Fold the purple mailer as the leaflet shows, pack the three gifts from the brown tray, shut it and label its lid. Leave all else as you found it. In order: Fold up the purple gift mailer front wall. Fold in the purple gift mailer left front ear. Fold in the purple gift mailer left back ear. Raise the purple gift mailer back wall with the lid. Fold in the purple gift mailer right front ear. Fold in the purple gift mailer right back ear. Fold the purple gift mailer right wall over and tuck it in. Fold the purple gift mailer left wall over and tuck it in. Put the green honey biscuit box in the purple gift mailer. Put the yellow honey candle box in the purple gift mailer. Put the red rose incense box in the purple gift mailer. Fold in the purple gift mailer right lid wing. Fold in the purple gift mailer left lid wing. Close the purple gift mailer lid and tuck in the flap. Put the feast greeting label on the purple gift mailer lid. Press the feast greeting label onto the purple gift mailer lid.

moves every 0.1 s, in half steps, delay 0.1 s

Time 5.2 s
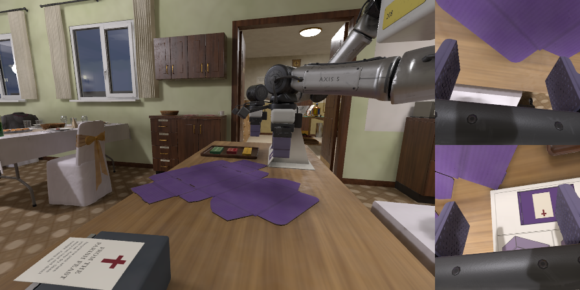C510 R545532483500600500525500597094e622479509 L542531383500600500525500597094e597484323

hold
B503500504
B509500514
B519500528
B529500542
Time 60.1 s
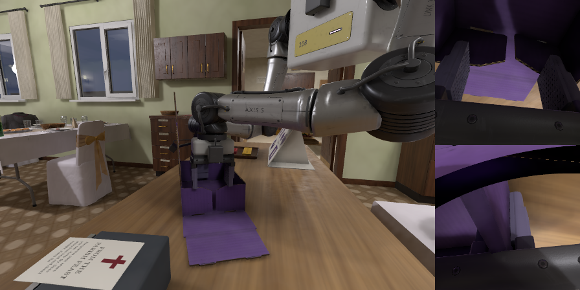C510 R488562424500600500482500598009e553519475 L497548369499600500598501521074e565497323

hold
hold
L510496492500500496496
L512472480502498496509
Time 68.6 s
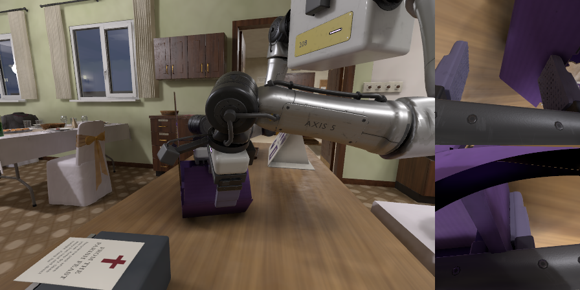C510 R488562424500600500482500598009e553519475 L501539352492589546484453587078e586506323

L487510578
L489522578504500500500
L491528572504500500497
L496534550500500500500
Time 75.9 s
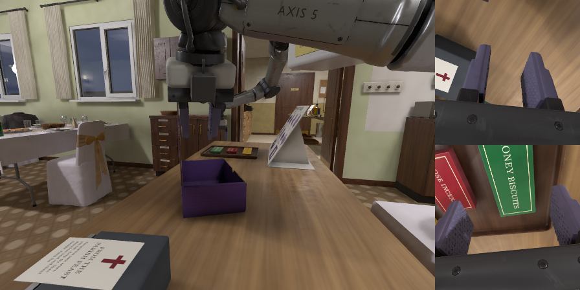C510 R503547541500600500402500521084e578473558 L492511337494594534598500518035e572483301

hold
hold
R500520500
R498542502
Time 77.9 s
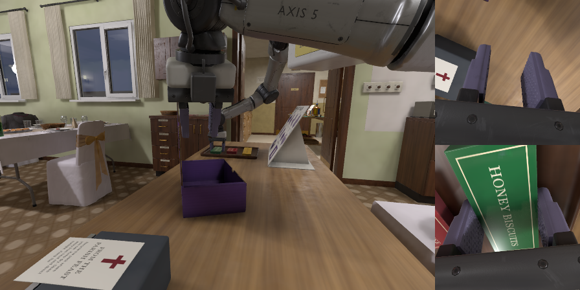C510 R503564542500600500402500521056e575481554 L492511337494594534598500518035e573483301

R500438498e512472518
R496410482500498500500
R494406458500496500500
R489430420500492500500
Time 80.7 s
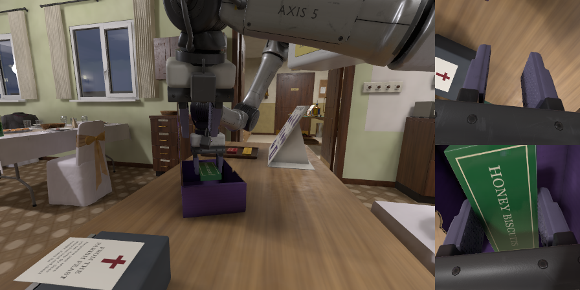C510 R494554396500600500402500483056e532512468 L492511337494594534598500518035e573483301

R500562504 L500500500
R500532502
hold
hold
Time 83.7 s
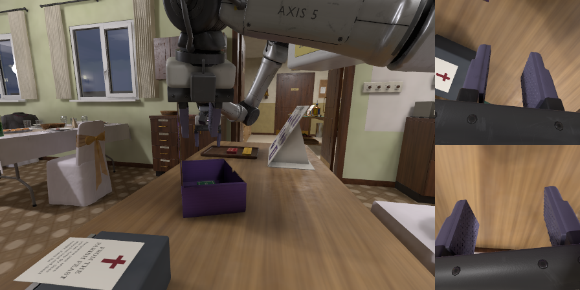C510 R495538451499600500400499496071e544506519 L492511337494594534598500518035e573483301

R567514610500508498500e585458603
R569514608500510500500
R571514607502510500500
R571512609502510500500
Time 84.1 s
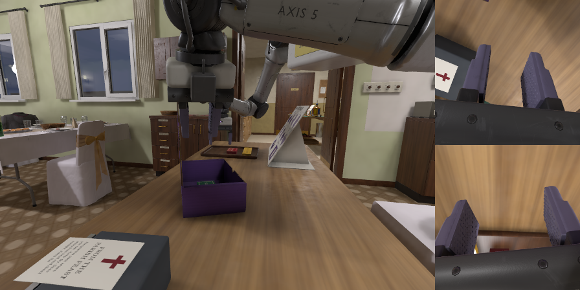C510 R508541474500600499400500503071e562495540 L492511337494594534598500518035e573483301

R569512608500508500500e585412585
R569514608500508500500e587408573
R569514608500510500500e588406559
R569514608500510500500e586406547
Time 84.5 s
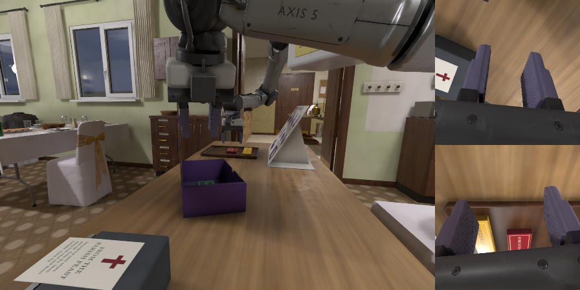C510 R523544496500600500400500509071e580477556 L492511337494594534598500518035e573483301

R571514609502510500500e586408535
R569514604502508498500e596430511
R565512600502508498500e614458485
R555510584500508500500e614486465
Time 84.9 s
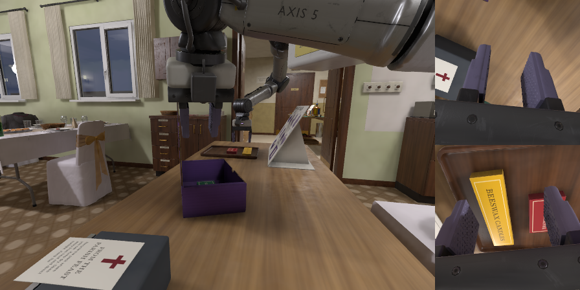C510 R537546518500600500401500515071e600462559 L492511338494594534598500518035e573483301

R546510566500506500500e598508453
R528506542500504500500e568514458
R512504518
hold
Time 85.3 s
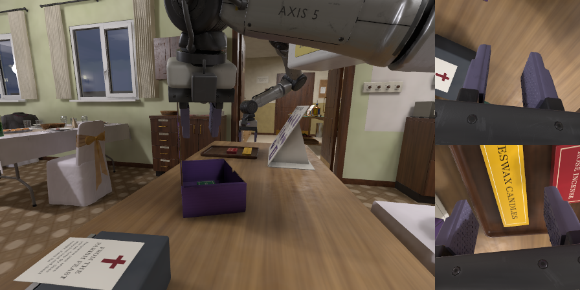C510 R545548530500600499402500519071e614463552 L492511337494594534598500518035e573483301

R500500500502500500500
hold
hold
R498522500e506528482
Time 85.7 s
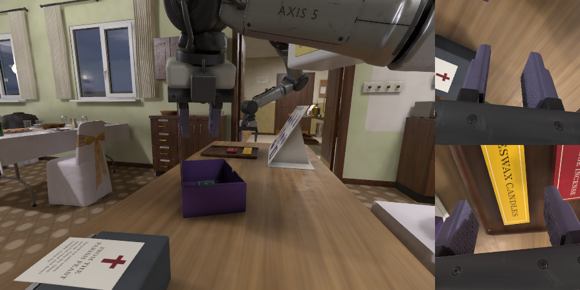C510 R545548530500600500402500519071e614463551 L492511337494594534598500518035e573483301

R494542502500502500500e510556464
R494560500e514574446
R494562498500502500460e506566450
R496556498500500500460e496546468
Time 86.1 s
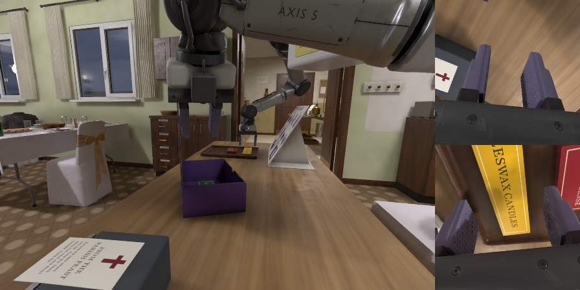C510 R544557531500600500402500520071e616476543 L492511337494594534598500518035e573483301

R498542502500500500460
R500522502
R500508500500500500460
R500502500500500500460
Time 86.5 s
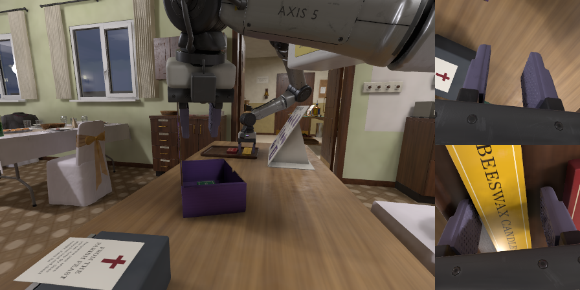C510 R544564530500600500402500521055e615479541 L492511337494594534598500518035e573483301

R500500500500500500460
R500500502500500500490
R500500500500500500490
R500500500500500500490
hold
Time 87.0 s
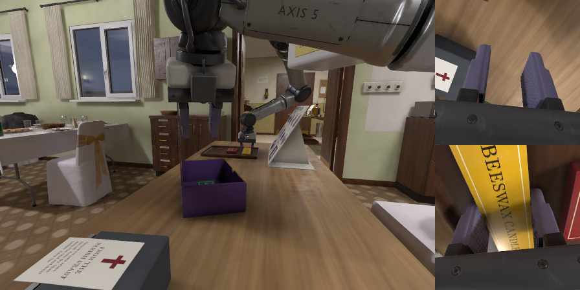C510 R544564530500600500402500520044e615479541 L492511337494594534598500518035e573483301

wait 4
R500468500
R498436498
R490410486502498500500e516476506
R478406466500496500500e506492502
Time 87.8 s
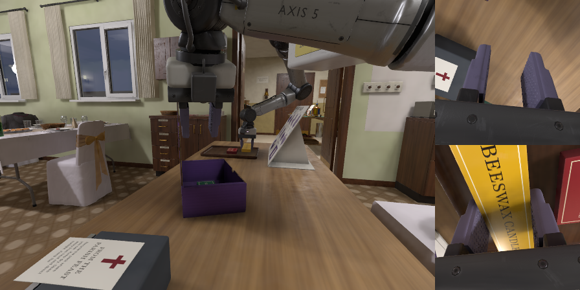C510 R543553530500600500402500520044e617475543 L492511338494594534598500518035e573483301

R456432430500492500500e474522502
R439464404500490500500e438550502
R429482389500488500500e414570493
R429488387498488500500e406576485
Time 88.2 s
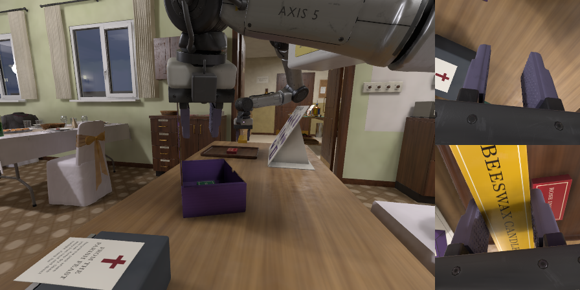C510 R534544515500600500401500515044e611479543 L492511337494594534598500518035e573483301

R431490390498486500500e400578473
R431490390500486500500e396576461
R431490390500488500500e392572451
R429490389500488500500e392568441
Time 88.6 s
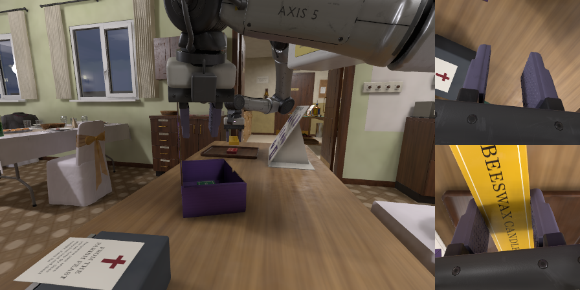C510 R520542492500600501400500505044e591495538 L492511337494594534598500518035e573483301

R431490392498488500500e394562429
R431490390498486500500e397554421
R433490390498488500500e399544415
R431488388500488500500e401536409
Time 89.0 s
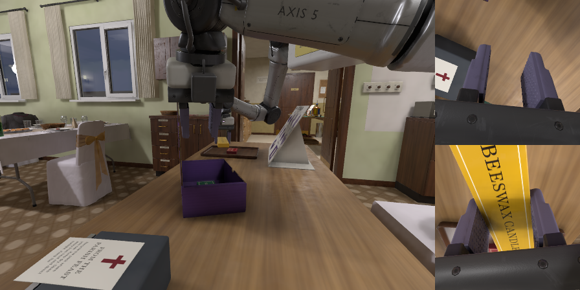C510 R504540467500600500400500495044e564510519 L492511337494594534598500518035e573483301

R435490388500488500500e409526405
R443492384500488500500e417520403
R459492380498490500500e433514400
R477494374498492500500e449510398
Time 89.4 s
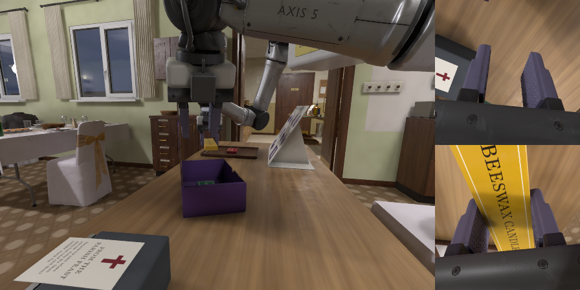C510 R492538443501600500401501487044e546515499 L492511337494594534598500518035e573483301

R495496372e465508398
R507498370500496502500e475504398
R513500370e481500398
R513504372500496500500e485494400
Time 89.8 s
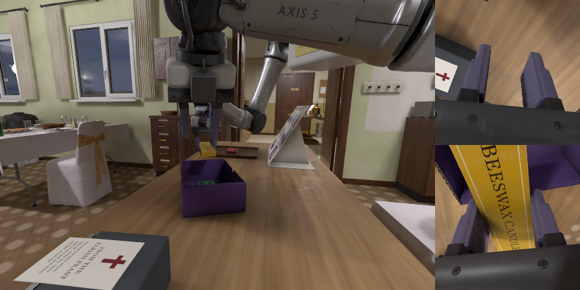C510 R492537416500600500401500484044e540515478 L492511337494594534598500518035e573483301

R511528386
R511556404498498500500
R508584444
R504594480
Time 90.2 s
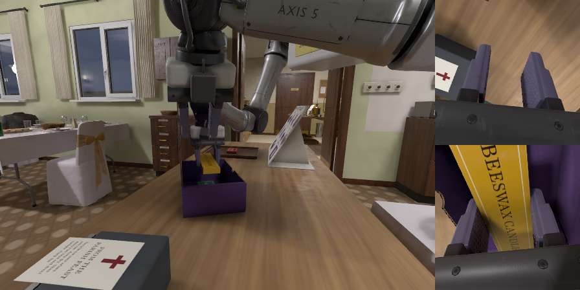C510 R494545397500600500402500482044e539514465 L492511337494594534598500518035e573483301

R500584502
R498560504
R500532504
R500512502
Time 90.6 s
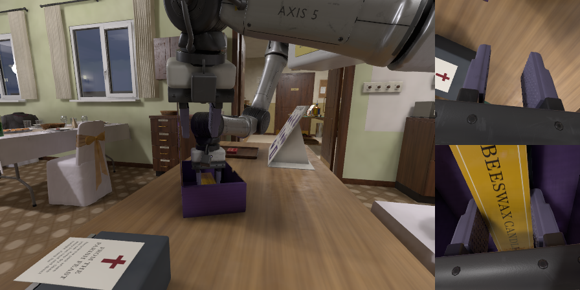C510 R494561396500600500402500483044e541515463 L492511337494594534598500518035e573483301

hold
hold
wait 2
R500500502500500500517
hold
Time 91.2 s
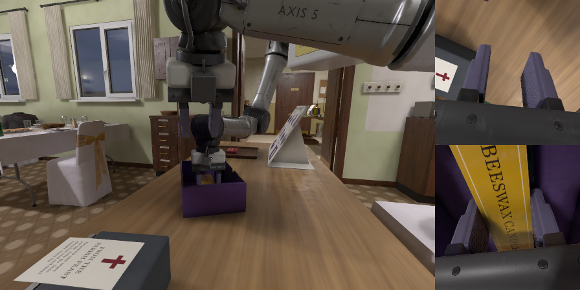C510 R494561396500600500402500483044e541515463 L492511337494594534598500518035e573483301

R500500500
hold
hold
hold
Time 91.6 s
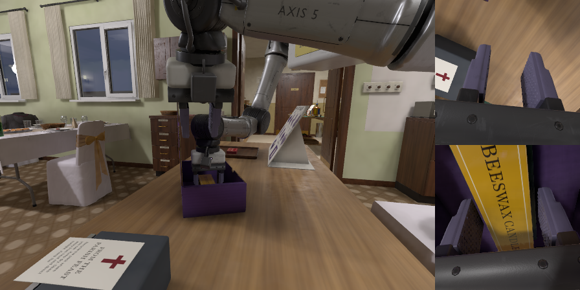C510 R494561396500600500402500483061e541515464 L492511337494594534598500518035e573483301

R500498500
R500494500
R500478500
R500454500
R500426504
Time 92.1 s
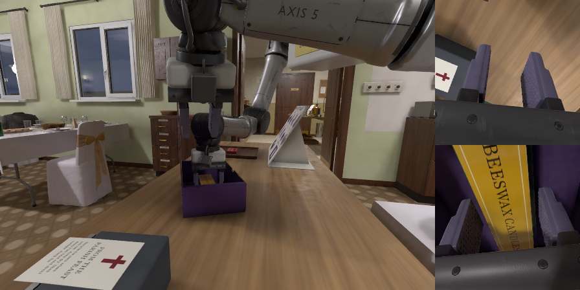C510 R494559396500600500402500483061e541515464 L492511337494594534598500518035e573483301

R498404512
R496408540500502500520
R491436578502504500500e502506548
R489466612502508500500
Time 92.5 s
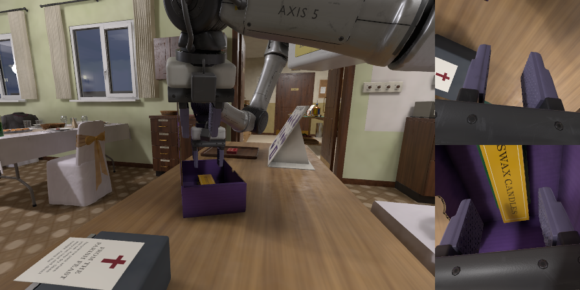C510 R494542399500600499401499483061e539514466 L492511337494594534598500518035e573483301

R487488624500510498500
R487498626500510498500
R487502626502508500500
R495504624502508500500
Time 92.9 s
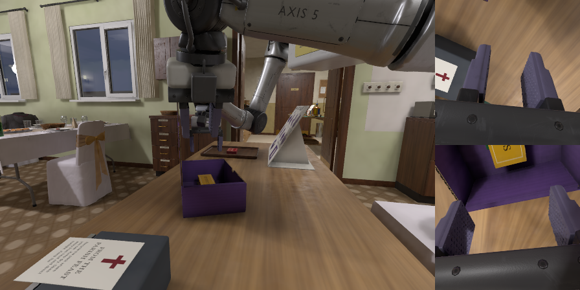C510 R491537426500600499401500490081e543516488 L492511337494594534598500518035e573483301

R503504624500510500500e539494592
R517506622500510500500e553492590
R529510620502510500500
R539514616502510500500
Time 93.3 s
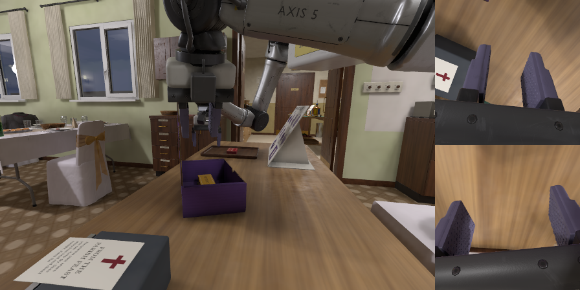C510 R492538449500600499400500496081e549515502 L492511337494594534598500518035e573483301

R543514614500510500500
R545514616500510500500e579466587
R545514616500510500500e581460579
R545514614500508500500e581456573
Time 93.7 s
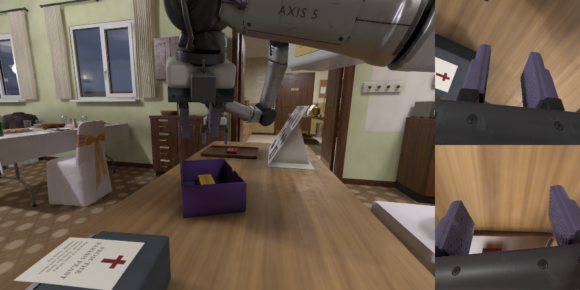C510 R502541476500600500400500504081e569507525 L492511337494594534598500518035e573483301

R545512614502508500500e580450567
R545512616502510500500e580448559
R543512616500510500500e578444551
R545514614500510500500e576444543
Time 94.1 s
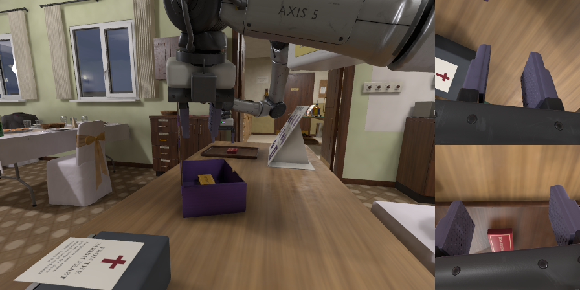C510 R511543499500600500401500510081e586496538 L492511337494594534598500518035e573483301

R545514614502510500500e572446533
R543514612502510500500e564450524
R541512604500510500500e556456518
R535510588500508500500e544464512
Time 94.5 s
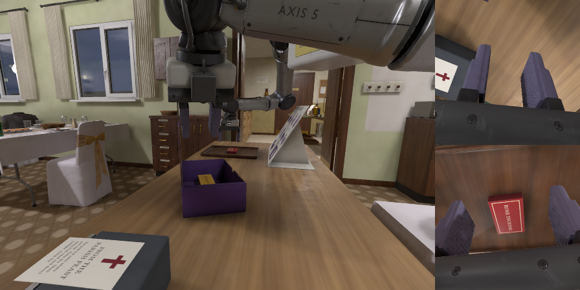C510 R519546520500600500401500516081e597488543 L492511337494594534598500518035e573483301

R528508568500506500500e530474508
R516504544e518484504
R508502520
hold
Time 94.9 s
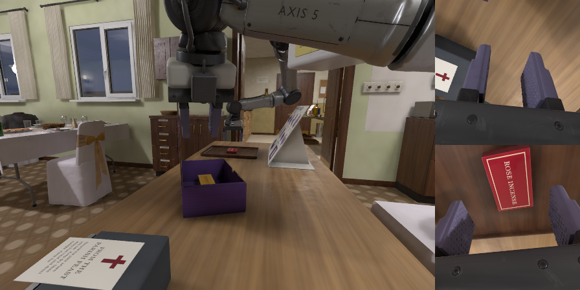C510 R525548535500600499402500521081e604482545 L492511337494594534598500518035e573483301

hold
hold
R498500500
hold
R496500500
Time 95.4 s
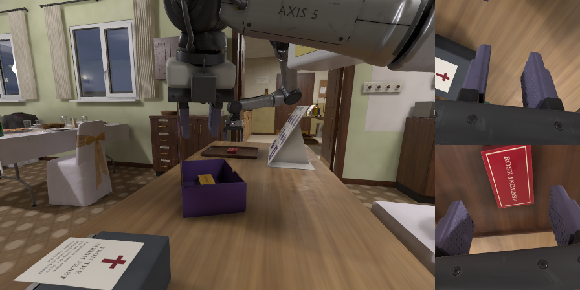C510 R525548535500600500402500521081e604482545 L492511337494594534598500518035e573483301

hold
hold
hold
R500520502
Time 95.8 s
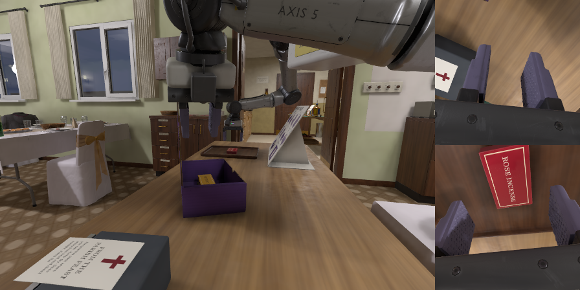C510 R524548535500600500402500520081e604482545 L492511337494594534598500518035e573483301

R500542502
R498560502
R500564502500500500460
R500556502500500500460
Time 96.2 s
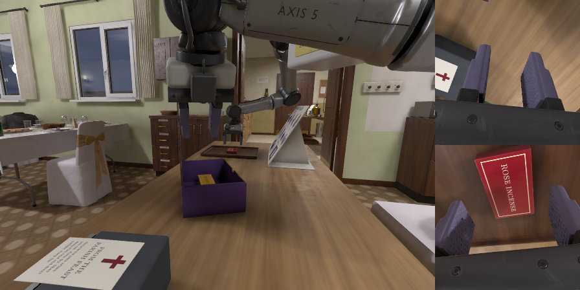C510 R524557536500600499402500520081e601486543 L492511337494594534598500518035e573483301

R500542500502500500460
R500522500
R500508500500500500460
R500500500500500500460
